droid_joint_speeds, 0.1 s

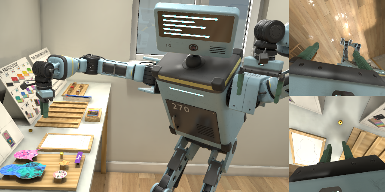R joints 132 68 -97 78 -87 92 30, 536 -525 891, 1 0 -100, -34 -94 0, 34. L joints 33 122 37 117 -43 103 -137, 327 339 1135, 0 0 -100, 0 -100 0, 110. Torso joints 328. Base. Camera 1310 581 1378, -78 -56 -28, -59 80 7

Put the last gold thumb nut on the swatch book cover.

[-0.05, -0.08, -0.01, -0.21, -0.01, -0.04, -0.13, 0.69, 0.00, -0.01, -0.01, -0.01, -0.01, 0.00, -0.01, 0.00, 0.000, 0.000, 0.000, 0.00]
